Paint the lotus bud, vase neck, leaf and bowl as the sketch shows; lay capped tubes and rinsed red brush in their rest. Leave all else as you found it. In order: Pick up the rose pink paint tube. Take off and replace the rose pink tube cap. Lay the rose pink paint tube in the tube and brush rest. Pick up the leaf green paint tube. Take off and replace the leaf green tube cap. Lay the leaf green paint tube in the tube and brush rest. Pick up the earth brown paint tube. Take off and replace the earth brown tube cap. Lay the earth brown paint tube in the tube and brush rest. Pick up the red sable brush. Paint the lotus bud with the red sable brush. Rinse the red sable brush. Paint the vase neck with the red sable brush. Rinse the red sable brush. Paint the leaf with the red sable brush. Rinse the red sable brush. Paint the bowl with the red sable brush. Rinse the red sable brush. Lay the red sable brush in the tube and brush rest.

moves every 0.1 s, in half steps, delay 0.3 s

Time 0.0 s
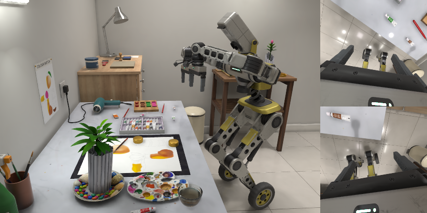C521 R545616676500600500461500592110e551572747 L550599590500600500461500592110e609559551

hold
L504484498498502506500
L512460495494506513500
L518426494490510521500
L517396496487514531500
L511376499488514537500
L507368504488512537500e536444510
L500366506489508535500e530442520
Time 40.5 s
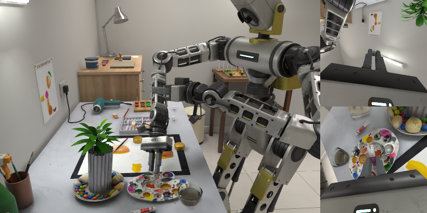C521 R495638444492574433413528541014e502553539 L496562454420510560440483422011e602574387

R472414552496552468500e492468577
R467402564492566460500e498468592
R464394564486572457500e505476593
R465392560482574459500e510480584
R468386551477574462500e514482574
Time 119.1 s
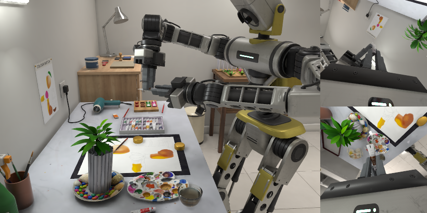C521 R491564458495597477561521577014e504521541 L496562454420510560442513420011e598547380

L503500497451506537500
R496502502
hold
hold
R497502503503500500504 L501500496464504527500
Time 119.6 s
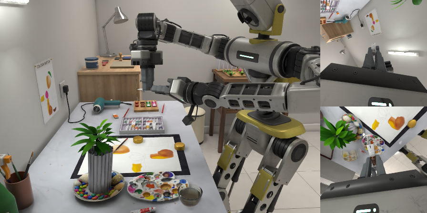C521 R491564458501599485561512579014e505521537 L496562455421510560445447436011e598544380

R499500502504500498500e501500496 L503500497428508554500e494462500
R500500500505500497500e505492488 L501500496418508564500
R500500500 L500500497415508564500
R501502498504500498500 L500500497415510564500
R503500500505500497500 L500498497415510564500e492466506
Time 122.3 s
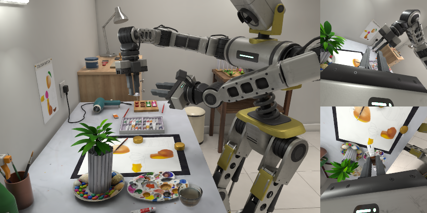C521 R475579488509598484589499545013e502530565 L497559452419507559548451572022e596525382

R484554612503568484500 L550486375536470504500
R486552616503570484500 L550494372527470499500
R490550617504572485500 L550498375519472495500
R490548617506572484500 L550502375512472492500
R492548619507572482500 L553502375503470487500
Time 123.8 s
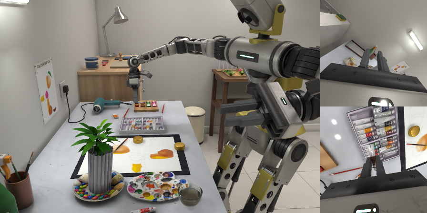C521 R467618588504598481485482403013e533543614 L534551365401510486483452586022e659545387

R506520630517582501500
R507518629517582504500
R509518626516580509500 L500500500
R510516616514572512500
R509514586512552510500
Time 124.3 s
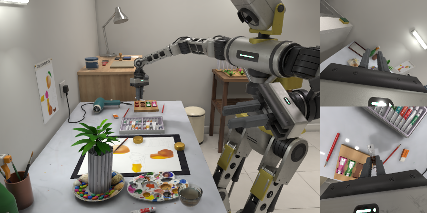C521 R468625624496600495419494441013e537543616 L534551365402510486483453586022e659545387

R505514554509532508500
R501510524505516504500
R499502507
R500500500
hold
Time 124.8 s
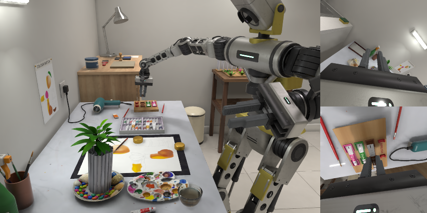C521 R470629648488599510401490488013e537545616 L534551365402510486483453586022e659545387

hold
hold
R500500497
hold
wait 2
R500522500
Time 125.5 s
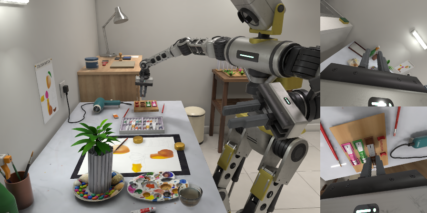C521 R470629648489599510401490488013e537545616 L534551365402510486483453586022e659545387

R499544502
R496550502
R497546500
R500536500
R500524500
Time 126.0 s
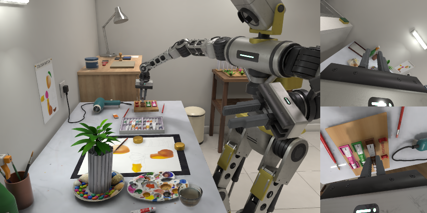C521 R470637648489599510401490488013e533548613 L534551365402510486483453586022e659545387

R500512500
R500504500499500502511
hold
hold
hold
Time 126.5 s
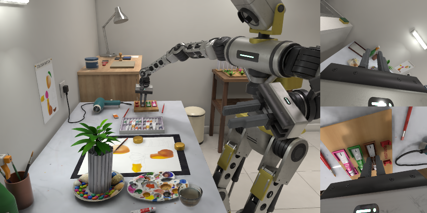C521 R470642648488599510401489488024e530552611 L534551365402510486483453586022e659545387

R500500500
R500498500
R500482500
R500460500501500498506
R506448500503502500500
R514452499506504500500
R535468498515508494500
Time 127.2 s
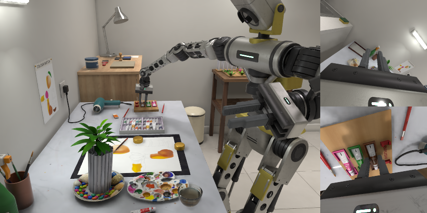C521 R470640648488599510401489488024e532549613 L534551365402510486483453586022e659545387

R561486496526512491500
R579494493535514493500
R590496492540514492500
R593496489543516492500
R593496486544516495500e531488513
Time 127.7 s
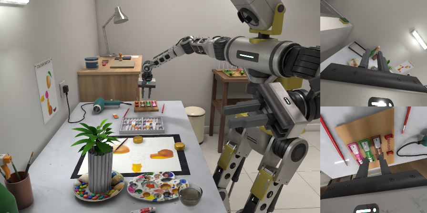C521 R480631647494596526400495494030e547541621 L534551365402510486483453586022e659545387

R573500488535512498500e518496507
R546508492523508498500e500500503
R524508497513506497500e493502499
R507504498504502498500
R501502498
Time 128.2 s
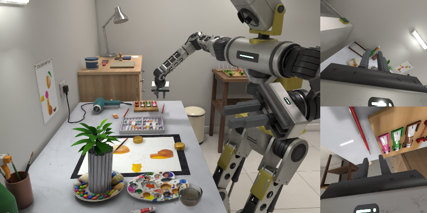C521 R503630644503581559400499506030e554538624 L534551365402510486483453586022e659545387

hold
R500502500500500500490
R498520496
R499544492498500499500
R499554492
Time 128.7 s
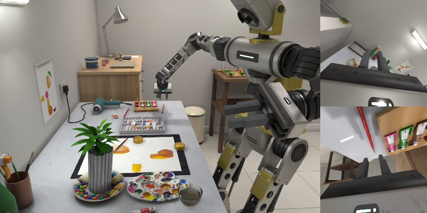C521 R505631644504579562400499508029e553538624 L534551365402510486483453586022e659545387

R500552494
R498542496
R500532497
R500518500
hold
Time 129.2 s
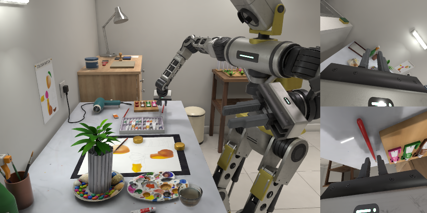C521 R504644642505579561400500508020e544543620 L534551365402510486483453586022e659545387

hold
R500502500500500500480
hold
hold
hold
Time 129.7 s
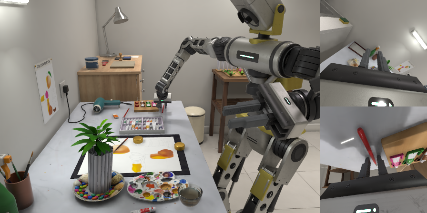C521 R504646642505579561400500508016e543544619 L534551365401510486483453586022e659545387

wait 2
R502478501
R500454500498500499500
R497450487497498495500
R496456471493494486500
R493452440483490473500
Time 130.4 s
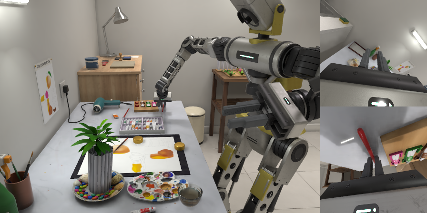C521 R504641642505579561400500508008e546542621 L534551365402510486483453586022e659545387

R491446409476488464500
R490448387470486461500
R492452376465484460500
R495456373463484463500
R494460370460484467500
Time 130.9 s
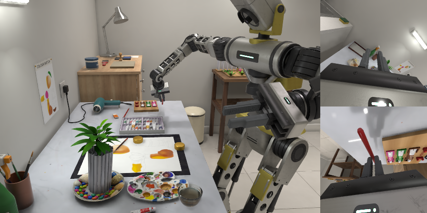C521 R502626619523587545405529493008e547541621 L534551365402510486483453586022e659545387

R496466368459484471500
R497470367460486477500e452508473
R497472364459488481500e449504470
R498476362457488482500e450504466
R500482364456488487500e451508464
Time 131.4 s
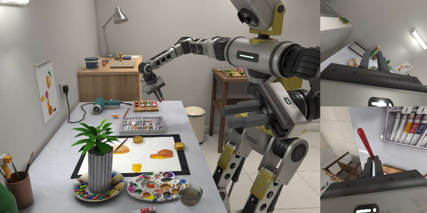C521 R501616587541589519417545467008e535544615 L534551365402510486483453586022e659545387

R500484364457488490500e456508463
R501486362455488491500
R501488362454490495500
R500492364456490500500
R501496362456490502500
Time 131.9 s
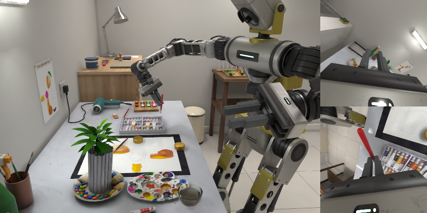C521 R501611548552585489429536439008e522546604 L534551365402510486483453586022e659545387

R504500362455492504500
R502502364456492505500
R501504365457494508500e471526444
R502508364457494511500
R504512365457494514500
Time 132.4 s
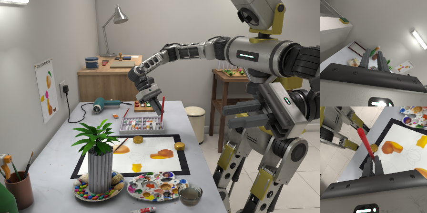C521 R502609510554574461436506423008e512553590 L534551365402510486483453586022e659545387

R505516366459494515500
R504522370460496516500
R504526378465498517500
R503528409473498514500
R502528444483500511500
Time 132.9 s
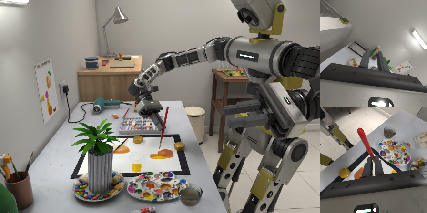C521 R504612473550560437443468424008e507564571 L534551365402510486483453586022e659545387

R499518473492502506500
hold
R499504502500500500500
hold
hold
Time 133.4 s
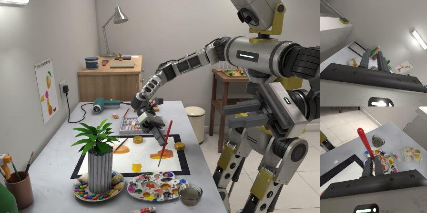C521 R504617458546554429447453430008e507571562 L534551365402510486483453586022e659545387

R500500500
hold
R500512500
R502536501
R503550503
R502544501
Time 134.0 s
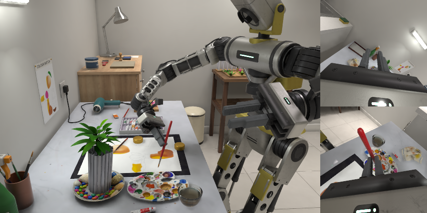C521 R504618459546554429447453429008e508572561 L534551365402510486483453586022e659545387

R498528499
R498512499
R498502499
R501500498
hold
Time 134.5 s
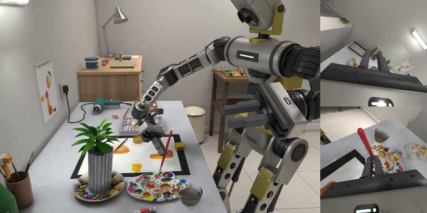C521 R505628459546554429447453430008e510576559 L534551365402510486483453586022e659545387

R504500501
R502500504
R497500503
hold
hold
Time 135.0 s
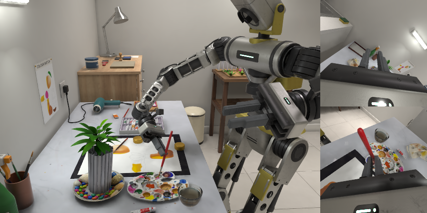C521 R505628459546554429447453429008e510576560 L534551365402510486483453586022e659545387

R500488497
R501466498
R495456509500502500500
R488462524498506499500
R472468549497512497500
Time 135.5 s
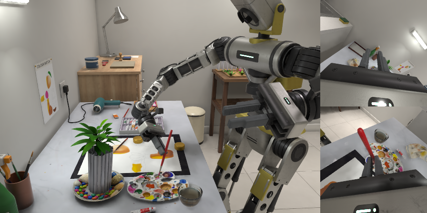C521 R505624459546554429447453430008e509574560 L534551365402510486483453586022e659545387

R456474580497520497500
R443484599498528499500
R439498603500532500500
R449514585503528500500
R466526553503520500500
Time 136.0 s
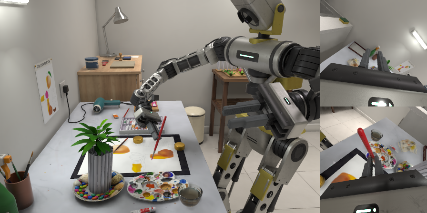C521 R495616476535552422436453440008e511569579 L534551365401510486483453586022e659545387

R482524524502512501500
R492514509502506501500
hold
hold
hold
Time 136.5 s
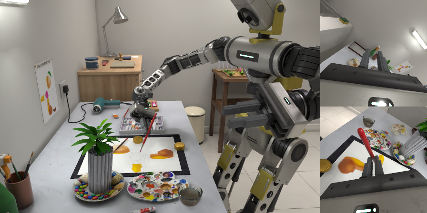C521 R487620489521554418427453451008e516568589 L534551365401510486483453586022e659545387

R497520497
R493540496
R496540499
R498528499
R500514500
hold
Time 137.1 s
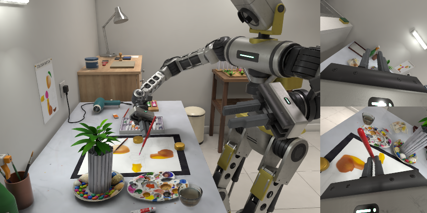C521 R486627489521554418427453450008e516571586 L534551365402510486483453586022e659545387

R499504502
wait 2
R499502502
R500502503
R509500508
R518500513
R506500500
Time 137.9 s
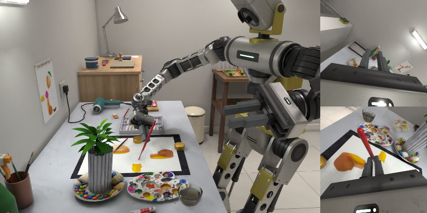C521 R486628488521553418427453451008e516572586 L534551365402510486483453586022e659545387

R487500484
R474500481
R475500487
R491500498
R508500509
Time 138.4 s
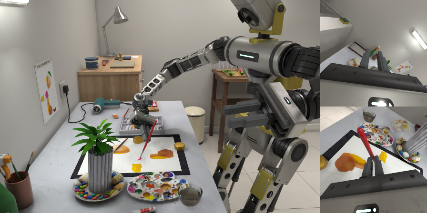C521 R484628487521554418427453450008e516572585 L534551365402510486483453586022e659545387

R522500521
R529500527
R526500525
R517500517
R500500503
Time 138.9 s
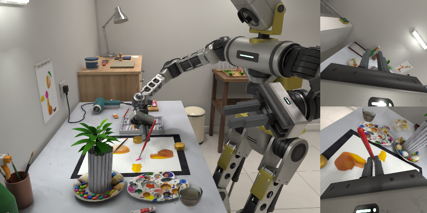C521 R488628491520554418427453451008e517571588 L534551365401510486483453586022e659545387

R485500490
R471500478
R465500473
R467502477
R476500485
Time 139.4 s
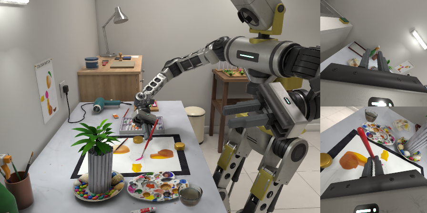C521 R487628490521554418427453451008e517572587 L534551365402510486483453586022e659545387

R496500502
R514500514
R529502524
R537502531
R534500528
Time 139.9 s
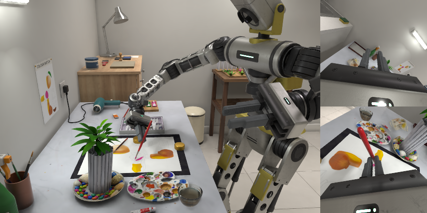C521 R483628489521554418427453451008e516572584 L534551365402510486483453586022e659545387

R523500519
R505500507
R491500495
R479500485
R471500478
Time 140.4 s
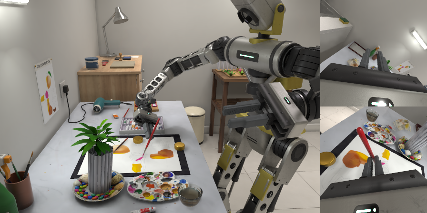C521 R490628494521554418427453451008e519571592 L534551365401510486483453586022e659545387

R467500477
R467500480
R474500484
R483500489
hold
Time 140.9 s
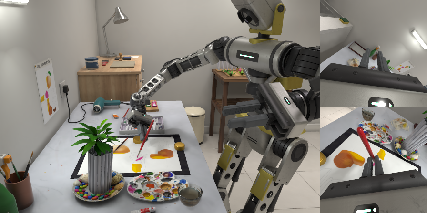C521 R482628489521554418427453450008e516572584 L534551365402510486483453586022e659545387

hold
R500494500
R498486499
R498472499
R500462500
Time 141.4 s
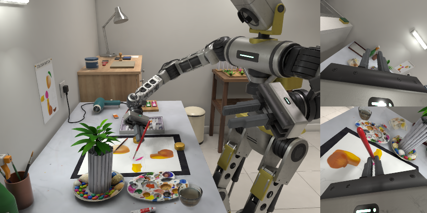C521 R480628488521554418427453451008e515573582 L534551365402510486483453586022e659545387

R502472501
hold
hold
hold
R514488483500492500500
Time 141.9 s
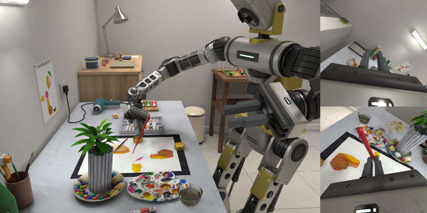C521 R480621488521554418427453451008e514569584 L534551365402510486483453586022e659545387

R534474463498484499500
R558470434498476499500
R576474412498470499500
R583484405500468500500
R579494409500470500500e479502422
R557508433500480500500
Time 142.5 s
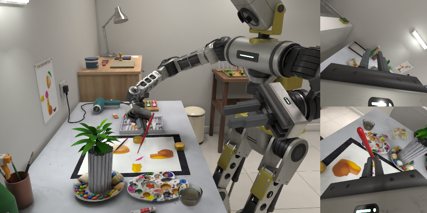C521 R489616477532553422434453441008e510569576 L534551365402510486483453586022e659545387

R532520462500490500500
R513516485
hold
R500500500
hold
